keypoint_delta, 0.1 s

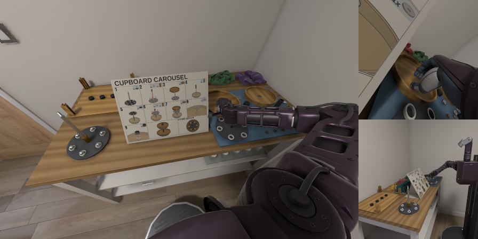R 215 458 484, 6 90 42, 11 -43 90, 17, tips 13 24 105, 18 54 105, 3 54 105, -10 55 103, -23 56 92. Base. Head -26 49. Camera 527, 0 75 66, 100 0 0

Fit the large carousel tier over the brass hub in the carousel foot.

R500506500t500500500i500500500m500500500r500500500l500500500 B500500500
